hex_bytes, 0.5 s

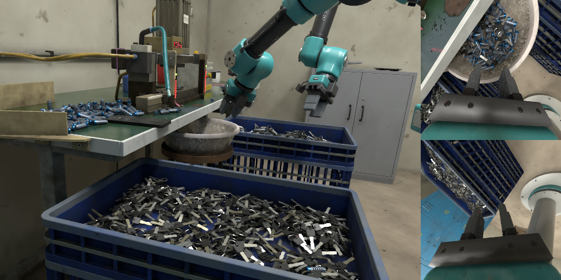R 336 145 987, -37 83 -42, 69 55 47, 32. L 72 172 1060, -38 85 37, 92 29 27, 36. Camera 926, 1 26 97, 100 -5 0

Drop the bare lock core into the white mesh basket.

800800800800800800A8C7228AE4FE7D97D17FD9DA
